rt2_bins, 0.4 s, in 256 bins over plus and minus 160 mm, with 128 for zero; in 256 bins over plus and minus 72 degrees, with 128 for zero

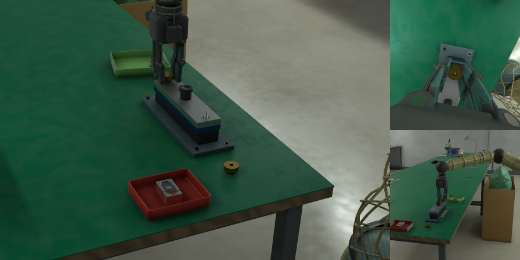R 815 -109 91, 0 0 -100, -99 -14 0, 28. Base. Camera 1085 1313 716, -21 -86 -47, -98 21 4

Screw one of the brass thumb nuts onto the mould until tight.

0 128 127 128 128 128 48 255 128 128 128
